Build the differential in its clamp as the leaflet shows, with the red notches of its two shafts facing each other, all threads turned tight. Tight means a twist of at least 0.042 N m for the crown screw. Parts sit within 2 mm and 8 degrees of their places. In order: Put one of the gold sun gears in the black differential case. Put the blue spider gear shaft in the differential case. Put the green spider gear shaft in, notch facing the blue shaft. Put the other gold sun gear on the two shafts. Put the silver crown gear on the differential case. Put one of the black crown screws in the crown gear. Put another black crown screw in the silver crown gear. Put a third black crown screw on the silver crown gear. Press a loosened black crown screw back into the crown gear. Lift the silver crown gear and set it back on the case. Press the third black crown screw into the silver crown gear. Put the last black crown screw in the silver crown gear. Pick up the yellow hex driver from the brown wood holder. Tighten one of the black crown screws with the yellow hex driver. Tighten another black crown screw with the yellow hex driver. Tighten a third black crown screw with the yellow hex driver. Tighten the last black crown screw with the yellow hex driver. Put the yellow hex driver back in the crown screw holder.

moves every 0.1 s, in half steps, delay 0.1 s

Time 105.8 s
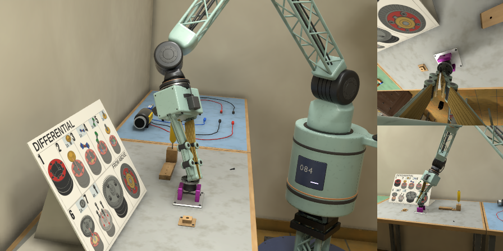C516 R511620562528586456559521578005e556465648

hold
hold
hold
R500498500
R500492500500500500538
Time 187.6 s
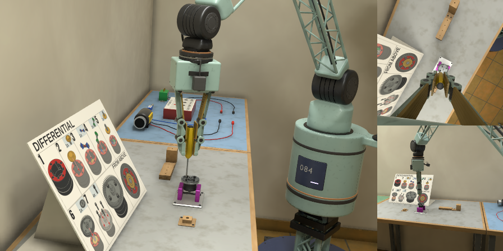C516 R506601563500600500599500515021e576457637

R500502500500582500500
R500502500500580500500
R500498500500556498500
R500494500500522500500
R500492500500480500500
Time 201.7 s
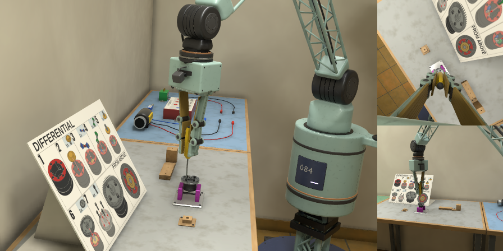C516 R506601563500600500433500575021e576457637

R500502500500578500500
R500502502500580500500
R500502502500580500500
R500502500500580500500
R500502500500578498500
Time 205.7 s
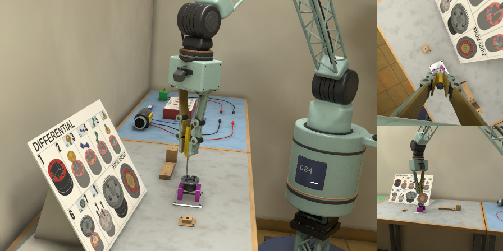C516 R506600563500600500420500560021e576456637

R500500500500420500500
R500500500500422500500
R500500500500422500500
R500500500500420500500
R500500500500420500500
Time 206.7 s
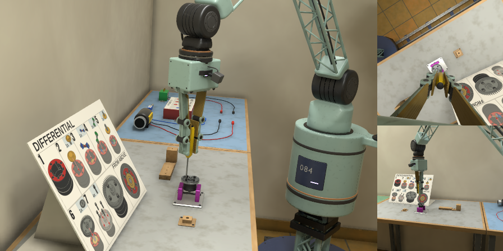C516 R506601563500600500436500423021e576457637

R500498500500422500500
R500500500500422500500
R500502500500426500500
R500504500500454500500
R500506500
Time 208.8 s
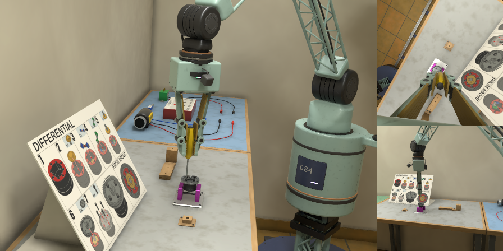C516 R506602563500600500405500470021e576457637

R500502500500578500500
R500502500500580500500
R500502500500580500500
R500502500500580500500
R500502502500580500500
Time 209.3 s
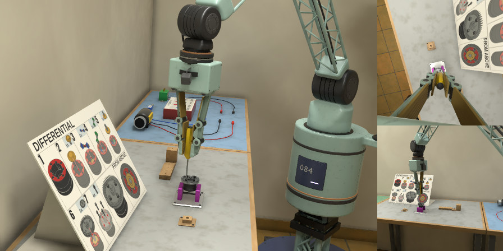C516 R506602563500600500414500551021e576457637

R500502502500578500500
R498502500500578500500
R500502500500580500500
R500502500500580500500
R500502500500578500500
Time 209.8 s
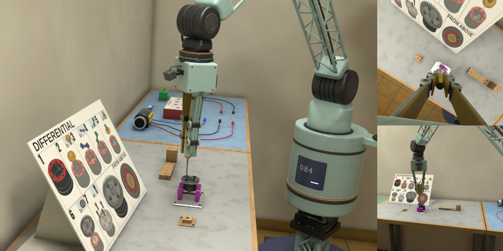C516 R506602563500600500473500596021e576457637

R500502500500580500500
R500502500500580500500
R500502500500578500500
R500502500500578498500
R500502500500580498500
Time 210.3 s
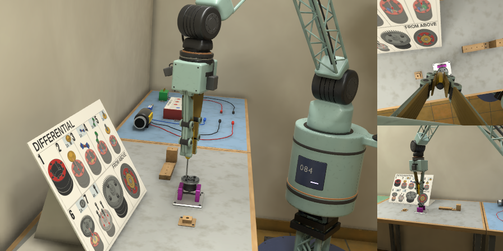C516 R506602563500600500540500591021e576457637

R500502502500580500500
R500502500500580500500
R500502500500580500500
R500502500500578498500
R500502500500578500500
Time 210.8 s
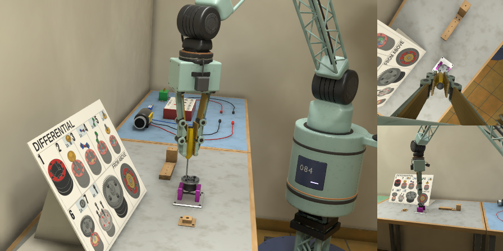C516 R506602563500600500595500531021e576457637

R500502500500580500500
R500502500500580500500
R500500500500574498500
R500496500500546500500
R500492500500508500500
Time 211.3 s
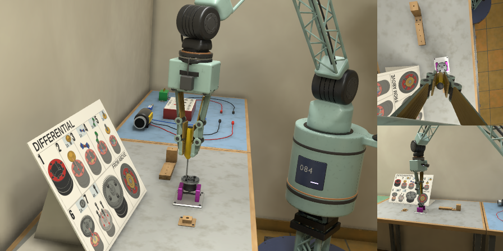C516 R506602563500600500591500458021e576457637

R500492500500466500500
R500496500500436500500
R500500500500424500500
R500500500500420500500
R500500500500420500500
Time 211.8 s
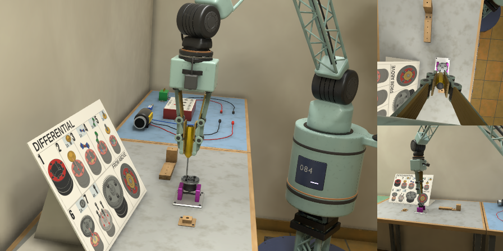C516 R506601563500600500599500483021e576457637

R500500500500422500500
R500498500500422500500
R500500500500422500500
R500500500500420500500
R500500500500420500500
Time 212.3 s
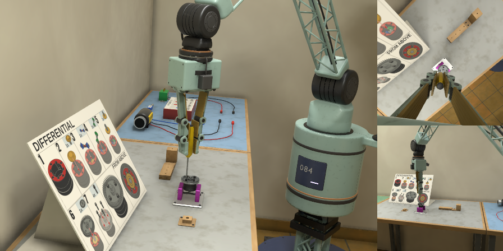C516 R506601563500600500583500556021e576457637

R500500500502422500500
R500500500502422500500
R500500500500420500500
R500498500500420500500
R498498500500422500500
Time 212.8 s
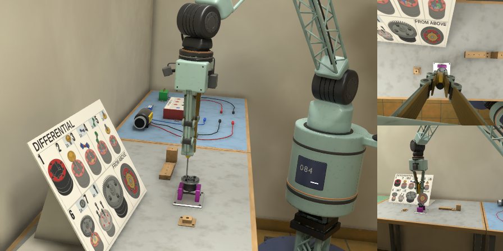C516 R506601563500600501514499599021e576457637

R500500498500422500500
R500500500500420500500
R500500500500420500500
R500500500500420500500
R500500500500422500500
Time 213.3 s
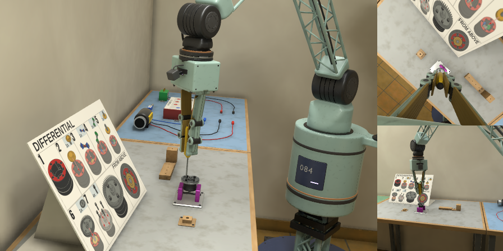C516 R506601563500600500448499585021e576457637

R500500500500422500500
R500500500500420500500
R500500500500420500500
R500498500500422500500
R500498500500422500500
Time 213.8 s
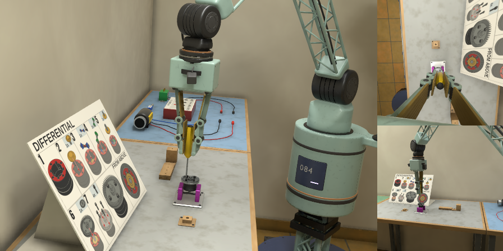C516 R506601563500600500402500518021e576457637

R500500500500420500500
R500500500500420500500
R500500500500422500500
R500500500500422500500
R500500500500420500500
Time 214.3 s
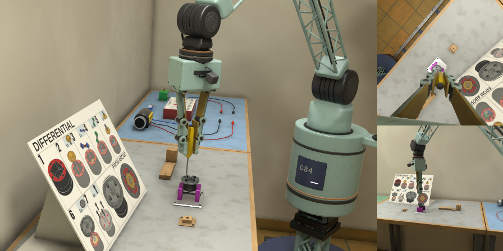C516 R506601563500600500416500445021e576457637

R500500500500420500500
R500500500500420500500
R500500500500422500500
R502500500500422500500
R500500500500426500500
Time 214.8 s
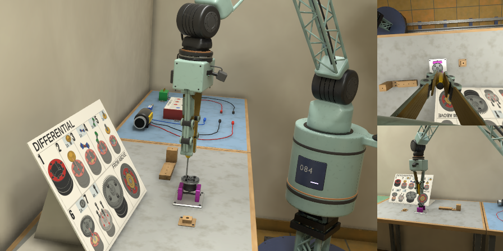C516 R506601563500600500477500403021e576457637

R500504500500454500500
R500508500
R500506500500498500500
hold
hold
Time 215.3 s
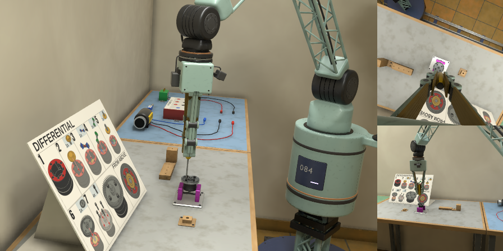C516 R506602563500600500513500401021e576457637

R500502500500534500500
R500502500500568500500
R500502500500580500500
R500502500500580500500
R500502500500580500500
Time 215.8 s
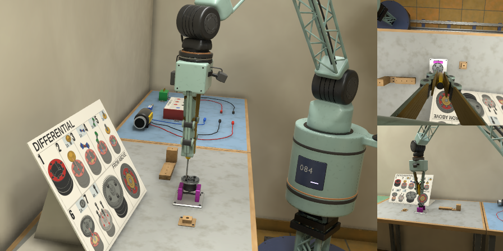C516 R506602563500600500473500404021e576457637

R500502500500580500500
R500502500500578500500
R500502500500578500500
R500502500500580500500
R500502500500580500500
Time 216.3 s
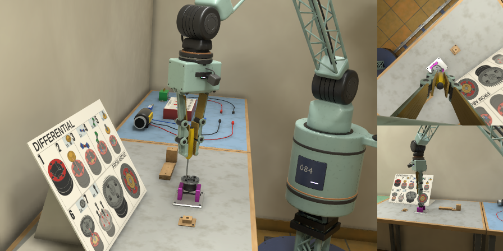C516 R506602563500600500418500443021e576457637

R500502500500578500500
R500502500500578500500
R500502500500580500500
R500502500500580500500
R500502500500578500500
